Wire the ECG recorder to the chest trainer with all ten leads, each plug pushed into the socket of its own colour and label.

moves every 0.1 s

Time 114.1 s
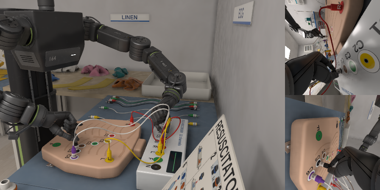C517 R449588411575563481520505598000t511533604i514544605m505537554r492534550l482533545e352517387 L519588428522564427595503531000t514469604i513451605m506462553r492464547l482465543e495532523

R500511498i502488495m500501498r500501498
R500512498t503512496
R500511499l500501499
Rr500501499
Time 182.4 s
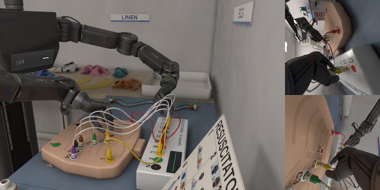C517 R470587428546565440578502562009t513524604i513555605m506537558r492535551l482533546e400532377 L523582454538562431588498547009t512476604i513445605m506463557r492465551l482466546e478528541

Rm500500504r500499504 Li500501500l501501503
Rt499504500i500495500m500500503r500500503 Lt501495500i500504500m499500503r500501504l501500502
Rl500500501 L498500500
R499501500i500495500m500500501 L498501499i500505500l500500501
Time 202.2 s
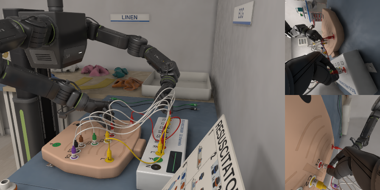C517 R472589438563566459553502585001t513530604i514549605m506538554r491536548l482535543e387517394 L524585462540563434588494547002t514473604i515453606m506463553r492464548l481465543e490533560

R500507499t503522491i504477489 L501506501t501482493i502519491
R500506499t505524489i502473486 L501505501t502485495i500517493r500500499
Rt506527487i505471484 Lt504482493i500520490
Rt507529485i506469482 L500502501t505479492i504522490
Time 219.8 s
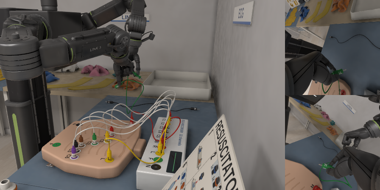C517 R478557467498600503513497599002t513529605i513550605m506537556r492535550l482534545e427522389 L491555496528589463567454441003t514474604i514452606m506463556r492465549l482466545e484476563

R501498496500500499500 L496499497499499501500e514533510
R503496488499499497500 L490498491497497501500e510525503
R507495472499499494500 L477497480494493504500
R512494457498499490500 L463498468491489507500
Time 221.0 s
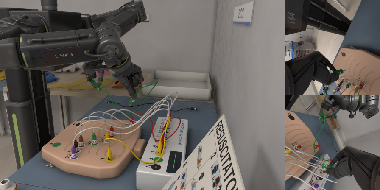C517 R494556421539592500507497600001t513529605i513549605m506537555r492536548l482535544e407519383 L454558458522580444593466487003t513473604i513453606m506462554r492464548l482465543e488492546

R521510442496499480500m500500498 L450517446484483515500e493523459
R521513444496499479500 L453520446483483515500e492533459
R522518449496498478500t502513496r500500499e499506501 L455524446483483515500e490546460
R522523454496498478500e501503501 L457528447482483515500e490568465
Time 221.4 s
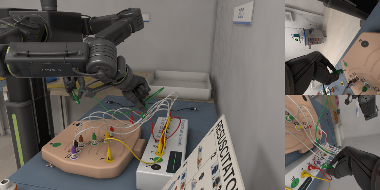C517 R502560403559581499505498600001t513529605i513549605m506537553r492536547l482535543e404521383 L440565440522573435597480511002t514473604i513453606m506463553r492464547l482465543e486500532

R522529462496499478500e506514503 L461532450483483515500e486596475
R520535471496499478500 L466536454483483514500e476619487
R516539483497499482500 L475539463486486511500e468614495
R511540493498499488500 L483541475e465592500
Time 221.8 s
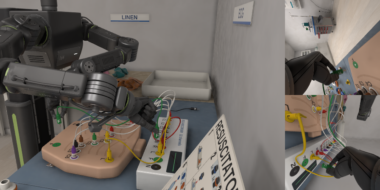C517 R509571393575566498503500600001t514529605i513549605m506537553r492536547l482535543e406526384 L431576425523565427596498529002t514473604i513453606m506463553r492464547l482465543e480533526

R505534499498500493500 L490535487e471563503
R502526502t501510497i502490497 L495527495e480539503
R500516502t500507498i501494498 L497516499i502512496
Rt500506498m500500501r500500501l500499501 L499508501t500493498i501508497
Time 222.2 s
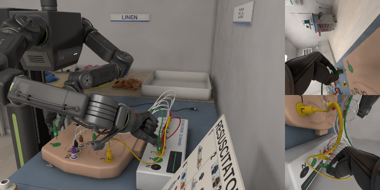C517 R511580393578563497503501600002t514529605i513550606m506537553r492536547l482535543e408531385 L429584422524563426595500531002t514473604i513453606m506463553r492464547l482465543e473549527

Rm500500502r500500502l500499502 L499503501t500495499i501506498m500500501
R499500502m500500503 Lm500500502r500501501l500501501
Lr500501502
Ll500501502
hold
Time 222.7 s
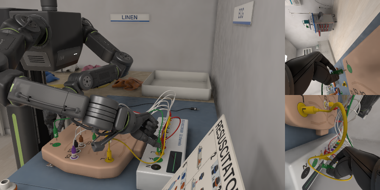C517 R511580394578563497503501600002t513529605i513550605m506537556r492536549l482534545e408531385 L429585422525563426595500531004t513474604i513453606m506463555r492465549l482466545e472550527

R499500500501500501500 L499501501500500501500
R499503499502500503500 L499505500499500502500e495507501
R499505499503500504500 L499507499e493510502
R499506500 L500507499e492511502
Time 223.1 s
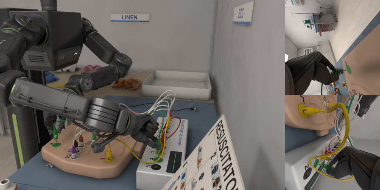C517 R510581393576565499503499600002t513529605i513550605m506537556r492536549l482534545e409531386 L429587422523563426595502531004t513474604i513453606m506463555r492465549l482466545e471552527

R499505500 L499506500e493511502
R498504501 L499505501e494510502
R498504501 L499504502e494510502
R499503501 L499503501e494509502
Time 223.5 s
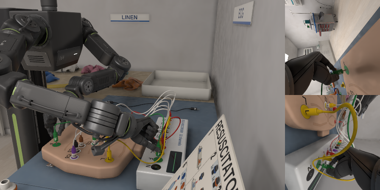C517 R510583393575566499503498600002t513529605i513550605m506537556r492536549l482534545e409532386 L429589422523563426595502531004t513474604i513453606m506463555r492465549l482466545e469555528

L499502501e494508502
Le496505501
hold
hold
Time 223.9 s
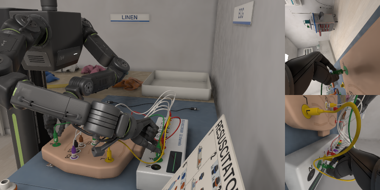C517 R510584393575566499503498600002t513529605i513550605m506537556r492536549l482534545e410533386 L429589421523563426595502531004t513474604i513453606m506463555r492465549l482466545e467557529

hold
Rt502511497i502490497r500499501 Lt501490497i502510497m500500501
R499500501t502516495i502485495m500500499r499500500 L500500501t502485495i503515494m499500500l501500499e496504501
R499502501i502485494m500500498r500500499l501500499 L500502501t502484495m500500499r499499499e494508502
R499503501i503484494r500501498 L500504501i502516494m500500498r499499498l500499498e492510503
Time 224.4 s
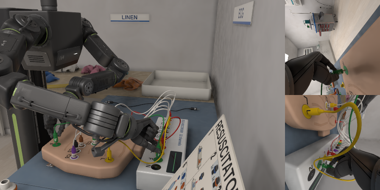C517 R510584393575566499503498600001t514530605i513550606m506537555r491535549l482534544e410533386 L429589421523563426595502531002t514473604i515453606m505463555r492465549l482466544e467558529

R500505501m500500498 L500506502t501483494i501517493e492510502
R500505501l500501499 L501506501t502480493i502521491e492509502
R500506500t503519493i503481492 L501507501t504478491i503524488m500500499r500500499e492509502
R500506500t503522491i503478490 L502506500t507476489i500528485e493508502
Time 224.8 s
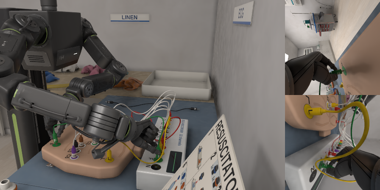C517 R510585393575566499503498600001t513530605i514549605m506537553r492536548l482535543e410533386 L429590422523563426595502531001t510471604i516452606m506463554r491464548l482465543e464562530

Rt504525489i505476488r500500499 Lt508474487i504530482
Rt505527487i506473486 L501504501t509470485i507532481
Rt505530485i506471484
Rt506531484i507470483
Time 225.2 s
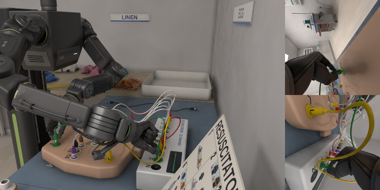C517 R510586393576566499503498600000t513531604i513549605m506537553r492536547l482535543e411534387 L429592422523563426595502531001t512472604i513453606m506463553r491464547l482465543e463563531

R500502500i507470482 Li507531482
hold
hold
hold
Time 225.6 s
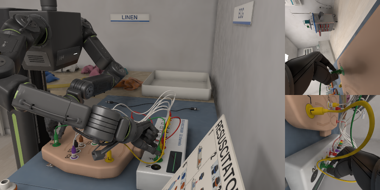C517 R510586393575566499503498600000t513530604i513549605m506537553r492536547l482535543e411534387 L429592422523563426595502531001t512472604i513453606m506463553r491464547l482465543e463563531

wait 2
R499500501t504521491i504479491 L500500501t505479491i504521490
R499498502t501505499i501495499 L499498501t501495499i501505499
R500495502t500499500i500501500 L499497500t500501500i500499500
R500492503t500498500i500501500 L499495500t500502500i500499500
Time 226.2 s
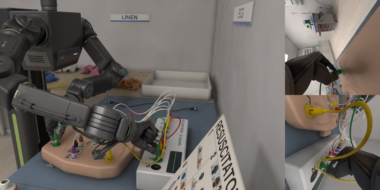C517 R510586393575566499503498600003t513529605i513551606m506537553r492536547l482535543e410534386 L429591422523563426595502531004t512473604i513451607m506463553r491464547l482465543e463563531

R500489503i500501499 L499491500t501502500i500499499
R500488503t500498499i500502499 L499488500t500502500i499498500
Rt500497499i500504499 L499488501t500505500i499493499m500500502r500500501l500500501
Rt500497499i500503500 L499490501t500504500i499494499m500501504r500501504l500500503
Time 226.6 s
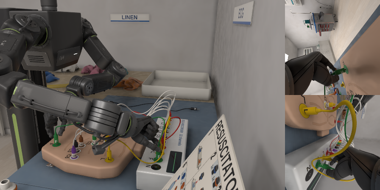C517 R511583393575566499503498600007t513526604i513553605m506537553r492536547l482535543e410532386 L429588421523563426595502531009t512477604i513447606m506463554r491464548l481465543e463562530

Rt500497500m500499502r500499502l500499501 L500493501t500502500i500497499r500501503l500501503
Rm500499506r500498505l500498504 Lt500499500m500501506r500502505l501502505
Rm500499507r500500504l500499503 Lt500498500r500500503
Rm500500503r500499502l500499505 Lm500500504r500499503l500500502
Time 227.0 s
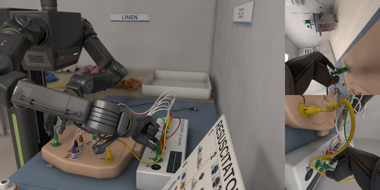C517 R511583393575566499503498600009t513524604i513554605m506536559r492535551l482534546e410532386 L429587421523563426595502531009t512477604i513445605m506464560r491466553l482467548e464562530

Rt499501500i499500500m499500502r500500502 Lr500500502l500500501
Rm499500502 Lm500500502l500500501
R499499501t500504500i500497500m500500504r500499504l501499502 L499500501t500496500i500504500r500501502
Rt500504500i500496500 L499501500
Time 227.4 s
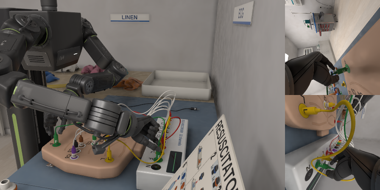C517 R511583393575566499503498600006t513526604i513554605m505536562r492534554l482533550e410532386 L429587421523563426595502531007t512475604i513447605m506464562r491466555l482467549e464562530

R499500501t500504500 Li500504500l501500501
R499501500t500504500i500496500 L499501500t500496500i500505500
Ri501496500 L499501500
R500501500t500503500i501496500 L500502501t500497500i500505500
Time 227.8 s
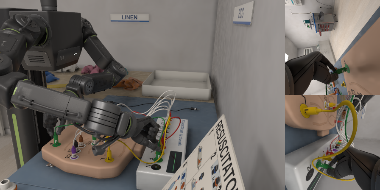C517 R511583393575566499503498600000t513530604i513549605m506536563r492533555l482532550e410532386 L429588421523563426595502531000t512471604i513452606m506464562r491466556l482467550e463562530

R500501501t500504500i501496500 Lt501501500i501505500
Rt500502499i500498499 Lt501497499i501504498
Rt501506497i501493497m500500498r500501499l500501499 Lt502490497i502510496m500500498r500500498l500500498
Rm500500497r500500498l500500498 L500501500t503483494i503514493m500500497
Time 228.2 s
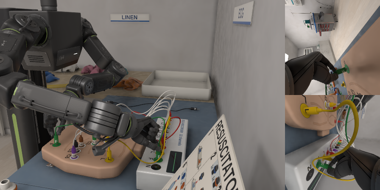C517 R511583393575566499503498600000t512531604i514547605m506536562r492534555l482533550e410533386 L429588421523563426595502531000t512470604i514454605m506464561r491466555l482467549e463562530

Rt502507498i501493498 Lt503482493i503515493r500500497
Rt502508498i501493498m500500497r500500498l500500498 Li503516493m500500497l501500498
Rt502509498i501492498r500500498 Lm500500497r500500498
Rt502510497i502491497m500500497l501501498 Lt501485494r500500498l501500498
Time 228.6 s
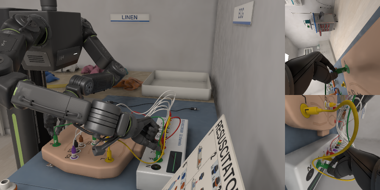C517 R511583393575566499503498600000t512532604i513547605m506536559r492534552l482533547e410533386 L429588421523563426595502531000t512468603i514454605m506464558r492466552l483467547e463562530

Rt502510497i502489496r500500498 L500501501m500500497r500500498l500500498
Rt502512496i502488495m500500498l500501498
Rt502513496i502487495m500500498r500501498 Lm500500497r500500498l500500498
R500502500t502514495i503486494l500500498 L500502501
R500504500t502515494i503485493m500500498r499501498l500501498 L501505501
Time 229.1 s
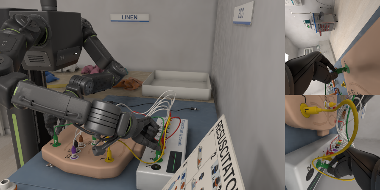C517 R511583393575566499503498600000t512533604i515547605m506537556r492534550l482534545e410533386 L429588421523563426595502531000t512468603i514454605m506464554r492466550l482467544e463562530

R500506500t502516494i503483493 L502507501m500499499r500499498l500499499
R500508499 L503509501
R500509499m500501498r500501498l500501499 L503511501
R500509499 L503512501
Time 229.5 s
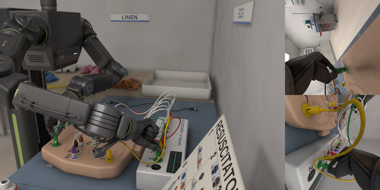C517 R511584393576565499503498600000t511533604i513546605m506537554r491535548l482535543e411534387 L429588421523562425595502531000t511468603i514454605m506463553r492465548l482466544e463562530

R500509499 L503512501
hold
hold
hold
R500504500r500501500 L501504500t503486495m500499499r500499499l500499499
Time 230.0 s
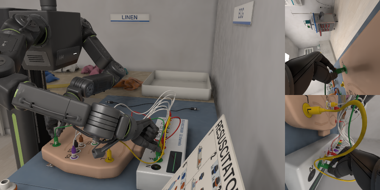C517 R511584393576565499503498600000t511533604i514546605m506538553r492536547l482536543e411534387 L429589421523562425595502531000t511468603i514454605m506463553r492465548l482466544e463563530

R499500501t503508497i502491496m500500502r500500501l501499502 L499500501t502494497i501508496m500500502r500500501l500500501
R499499501t502494500i500505500m500499506r500499505 Lt502506501i500494500m500501503r500500503l501502502
R498499501t501485500i499514500m499500506r500497505l501498506 L499499502t501514501i499486500m499501508r500501507l500501504
R494495502t501484500i499516500m499500504r500499506 L499496506t501515501i499484501m499500504l500501503
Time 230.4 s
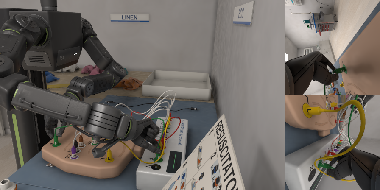C517 R511584393575566499503498600008t512525604i513554605m505537558r492534552l482534547e410534386 L430590421523563426595502531008t513476604i513446605m505464558r492466552l482467546e463563530

R489488504t501487500i499514500 L499491512500500500500t500513501i499486501m500500503e506498508
R483475510t500495500i499505500m500500502l500499502 L503481523t500505500i500495500m500500502r500500502l500500501e513496516
R478464518r500500502l500500501 L511472534501501499500i499500500m500500502l500500501e522491524
R476455532i500498500m500499503l500500501 L521468547505505496500t500499500i500502500m500500503l500500501e535478531
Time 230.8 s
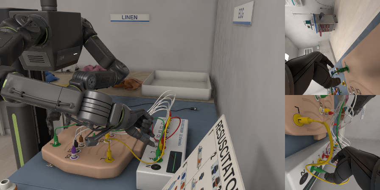C517 R505576396575566498503499600021t513516604i512563605m505537560r492534555l482533550e404529384 L431583428523563426595501531020t513483604i512437605m505463561r492466555l482467548e466562535

R476450545m500500502r500500501 L529469558510511491500l500500501
R477452557t500501500 L537472565514515488500l501500502
R478456565m500500501 L542476567516517486500
R479463571501499502500 L546480567516518486500
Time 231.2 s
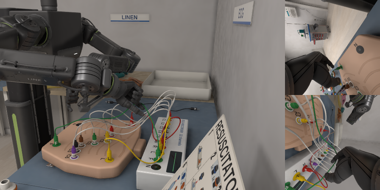C517 R498562413575566498504499600019t513517604i513562605m505537562r492534556l482533550e395519382 L443575449521570432598485515019t513483605i513438605m505464563r492466555l482467550e480550547

R480469574501500504500 L548482566517519486500
R480475576502500508500 L551485565517519486500
R480480576502500511500 L553487564517519486500e518456537
R481485577503500515500e531507502 L554490562517518486500e517444536
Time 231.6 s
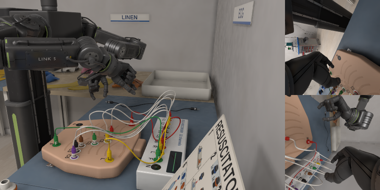C517 R491554437568573499504498600019t513517604i513561605m505536562r492534556l482533550e395518382 L459571470520579442595470491019t513483605i513438605m505464563r492466555l482467550e488536561

R481489577503501517500 L556492561517518486500e514432532
R481493577503502519500 L558493560517518486500e510422529
R481496576502502520500 L560494559517518486500e503422524
R481499576502502521500 L561495557517518486500e498425516
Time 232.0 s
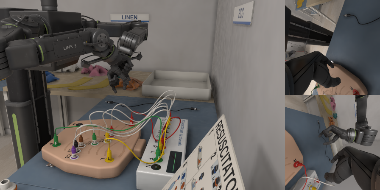C517 R485553462552586500506497600019t513517604i513561605m505536562r492534556l482533550e410522384 L477570489522585452585459466019t513483605i513438605m505464563r492466555l482467550e492514571

R481502575503502522500 L562496556518518485500e493428509
R481505575503502523500 L564497554518518485500e490434501
R481507575503502523500 L565498553518518485500e489443496
R481510575503502524500 L566499551518518484500e490457493
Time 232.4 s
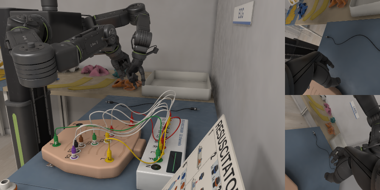C517 R478555486528596501509496600019t513517604i513561605m505536562r492534556l482533550e433527394 L498569507527589464569456442019t513483605i513438605m505464563r492466555l482467550e489493573

R481513574503502525500 L567500549518519484500e493473494
R481516573503502526500 L567502547519519483500e497487493
R482519572503502526500 L567504544519520483500e499494492
R482523571504502526500 L567507540520521482500
